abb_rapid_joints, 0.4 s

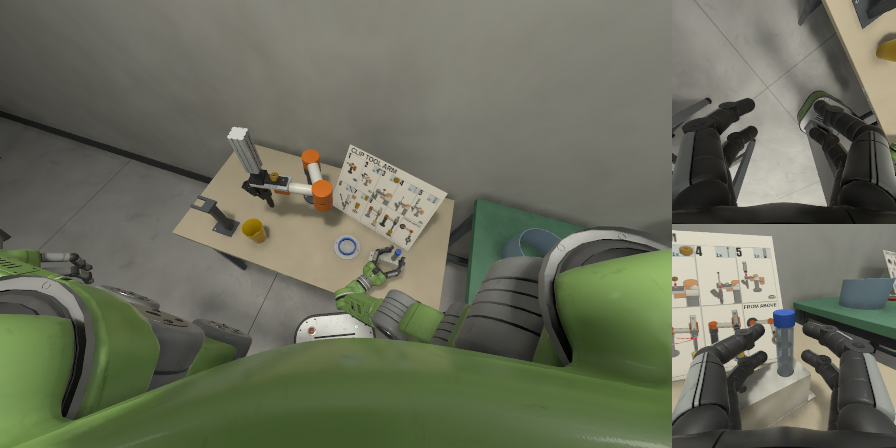R joints -47 -9 27 14 -40 -119 -82, 360 -259 821, 57 -82 0, -82 -57 0, 42, tips 18 -29 147, 18 29 147, -18 29 147, -18 -29 147. L joints 66 -1 84 35 106 164 156, 266 616 1119, 0 0 -100, 44 -90 0, 65, tips 18 40 146, 18 -40 146, -18 -40 146, -18 40 146. Torso joints 824. Base. Camera 95 -3 1651, 45 -4 -89, -9 -100 0
T_ROB_R: MoveAbsJ [-46.7,-8.5,27.4,13.6,-39.8,-119.0,-81.7], vmax, fine, tool0;
T_ROB_R: g_MoveTo 41.5;
T_ROB_R: Set_thumb [18.4,-28.8,146.9];
T_ROB_R: Set_index [18.4,28.8,146.7];
T_ROB_R: Set_middle [-18.4,28.9,146.7];
T_ROB_R: Set_ring [-18.4,-29.0,146.6];
T_ROB_L: MoveAbsJ [66.1,-0.7,84.2,34.8,106.3,163.6,156.4], vmax, fine, tool0;
T_ROB_L: g_MoveTo 64.8;
T_ROB_L: Set_thumb [18.4,40.3,146.2];
T_ROB_L: Set_index [18.4,-40.5,146.3];
T_ROB_L: Set_middle [-18.4,-40.4,146.2];
T_ROB_L: Set_ring [-18.4,40.1,146.5];
Set_torso [824.3];
Set_base [0.0,0.0,0.0];

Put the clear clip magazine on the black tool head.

T_ROB_R: MoveAbsJ [-46.8,-8.7,27.6,13.7,-39.8,-118.8,-81.7], vmax, fine, tool0;
T_ROB_R: g_MoveTo 30.8;
T_ROB_R: Set_thumb [18.4,-22.8,146.9];
T_ROB_R: Set_index [18.4,23.8,146.7];
T_ROB_R: Set_middle [-18.4,23.9,146.7];
T_ROB_R: Set_ring [-18.4,-24.0,146.6];
T_ROB_L: g_MoveTo 65.3;
T_ROB_L: Set_thumb [18.4,40.7,146.2];
T_ROB_L: Set_index [18.4,-40.7,146.3];
T_ROB_L: Set_middle [-18.4,-41.3,146.2];
T_ROB_L: Set_ring [-18.4,40.8,146.5];
